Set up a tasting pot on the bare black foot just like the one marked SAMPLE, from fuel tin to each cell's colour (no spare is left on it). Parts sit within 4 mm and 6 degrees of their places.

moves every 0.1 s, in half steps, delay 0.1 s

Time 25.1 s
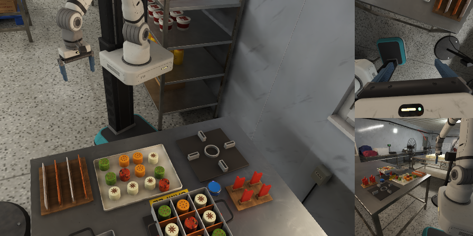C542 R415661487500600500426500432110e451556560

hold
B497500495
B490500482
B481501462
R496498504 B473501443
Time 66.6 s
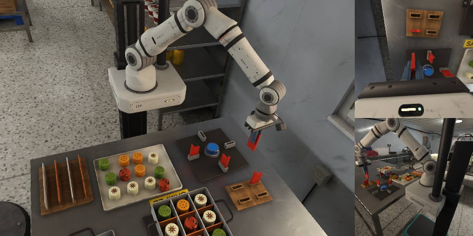C542 R592685432500600500418500443008e529579484

R477510567500434500500
R477516565500432500500
R477522563500434502500
R480534557500434500500
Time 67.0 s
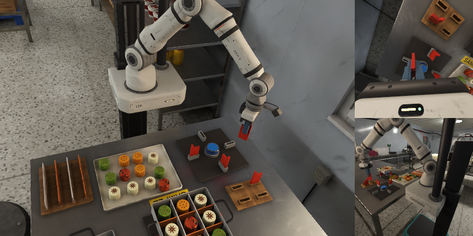C542 R587688446500600500456500410008e526573490

R482544551500434500500
R484552543500434500500
R487558533500434500500
R493560520500438500500
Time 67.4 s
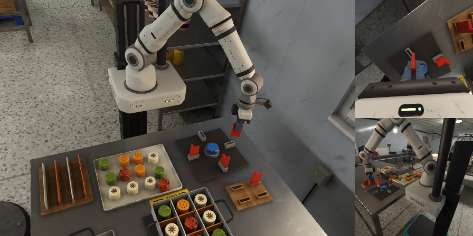C542 R584698457500600500505500400008e528574492

R496556512500446500500
R498540506500460500500
R498522502500476500500
R498508500500490500500
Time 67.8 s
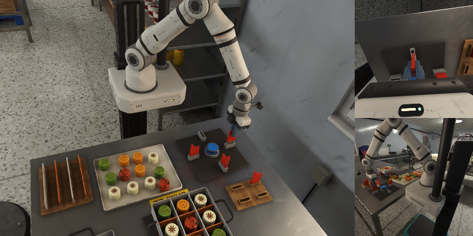C542 R583709459500600500539500408008e533578490

hold
hold
hold
R502504504
R502508506498500498500
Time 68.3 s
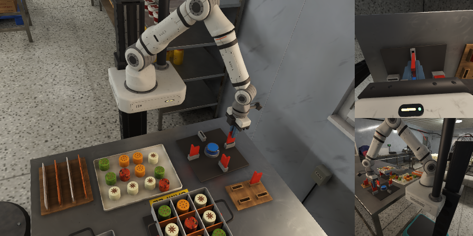C542 R583710459500600500542500409008e533579490

R502512504
R500512502
R500518500
R500524500
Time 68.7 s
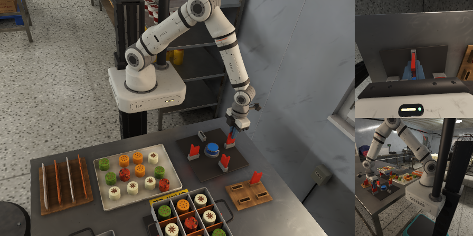C542 R583713460501600499542499409008e535580490

R500526500
R500522500
R500510500
R500502500
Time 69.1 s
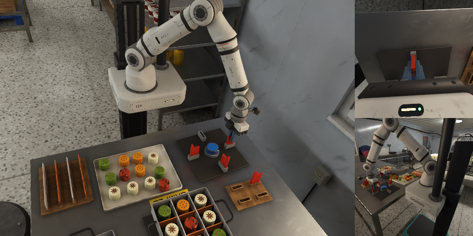C542 R583718460501600499542499409008e537583488

hold
hold
R500500500500500500518
hold
hold
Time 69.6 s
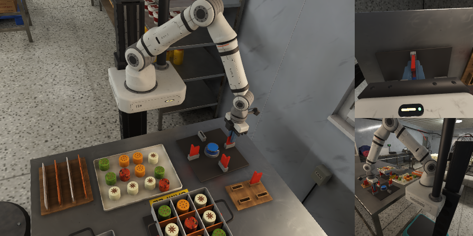C542 R583718460500600499542499409014e537583488

hold
hold
hold
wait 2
R500484500
